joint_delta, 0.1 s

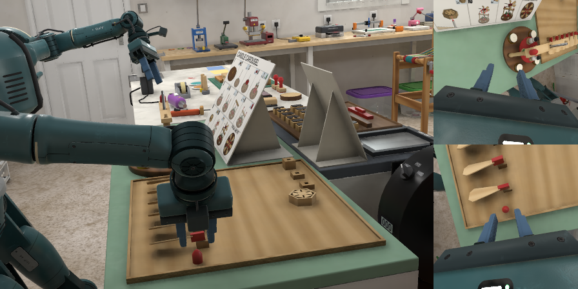R joints 84 69 -95 69 -60 80 -95, 472 -435 66, 0 47 -88, 100 -1 0, 36. L joints 93 86 -82 99 -61 79 -10, 434 381 213, 25 -51 -82, -44 -82 37, 48. Torso joints 407. Base. Camera 429 -1167 450, 12 95 -29, 99 -14 -8

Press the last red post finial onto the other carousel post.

R496500500504500494502500 B500500500
